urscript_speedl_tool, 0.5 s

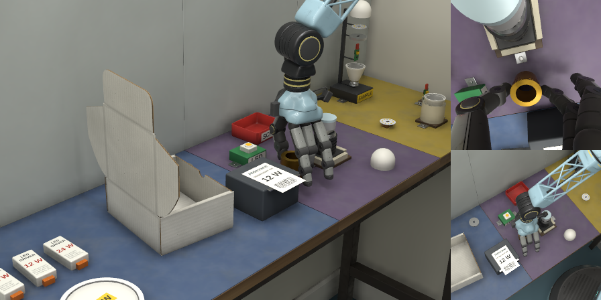R 167 777 1560, 0 100 0, 51 -1 -86, 55, tips 0 -40 176, 30 95 175, 0 38 178, -30 97 176. Camera 820, 1 44 90, 100 -1 0

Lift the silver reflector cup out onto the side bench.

speedl(in_tool([0.004, -0.001, -0.075, 0.00, 0.00, 0.14]), a=5)
rq_move(138)
set_thumb([0.000, -0.016, 0.000])
set_index([0.000, 0.043, -0.023])
set_middle([0.000, 0.016, 0.001])
set_ring([0.000, 0.035, -0.022])
